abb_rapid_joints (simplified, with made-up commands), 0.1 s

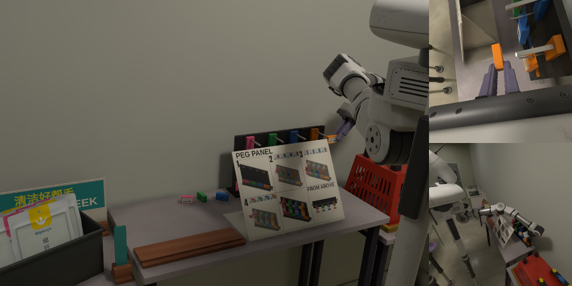R joints 34 104 121 58 77 110 -155, 631 -428 211, 18 61 -77, 96 -30 -1, 12. Torso joints 630. Base. Camera -145 892 702, 68 -65 -34, -68 -73 4
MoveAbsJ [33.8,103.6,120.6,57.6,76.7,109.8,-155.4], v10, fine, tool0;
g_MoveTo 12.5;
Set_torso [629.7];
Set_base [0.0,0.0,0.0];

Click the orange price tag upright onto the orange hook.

MoveAbsJ [34.4,103.2,120.9,55.8,77.1,109.9,-154.2], v80, fine, tool0;
g_MoveTo 0.0;
Set_base [0.2,-0.1,0.0];
